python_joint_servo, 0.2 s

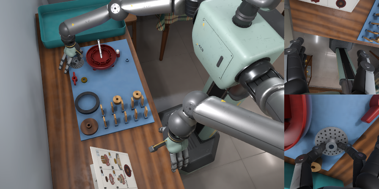R joints 77 33 -128 25 -57 33 69, 618 -528 32, 0 0 -100, 88 47 0, 27, tips 0 -23 145, 23 103 129, 0 22 146, -23 103 129. L joints -36 134 48 129 -68 27 -105, 418 247 347, 0 0 -100, 0 -100 0, 126, tips 0 76 145, 23 -74 147, 0 -74 147, -23 -74 147. Torso joints 805. Base. Camera 645 424 1183, -23 -44 -87, -92 40 4
right.servo_j([1.350, 0.567, -2.231, 0.436, -0.988, 0.583, 1.197])
right.gripper.move(0.027)
right.move_thumb(0.000, -0.023, 0.145)
right.move_index(0.023, 0.103, 0.129)
right.move_middle(0.000, 0.022, 0.146)
right.move_ring(-0.023, 0.103, 0.129)
left.servo_j([-0.623, 2.338, 0.834, 2.257, -1.194, 0.477, -1.834])
left.gripper.move(0.126)
left.move_thumb(0.000, 0.076, 0.145)
left.move_index(0.023, -0.074, 0.147)
left.move_middle(0.000, -0.074, 0.147)
left.move_ring(-0.023, -0.074, 0.147)
torso.move(0.805)
base.move(0.000, 0.000, 0.000)

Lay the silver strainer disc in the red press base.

right.gripper.move(0.010)
right.move_thumb(0.000, -0.018, 0.144)
right.move_index(0.023, 0.102, 0.130)
right.move_middle(0.000, 0.018, 0.146)
right.move_ring(-0.023, 0.102, 0.130)
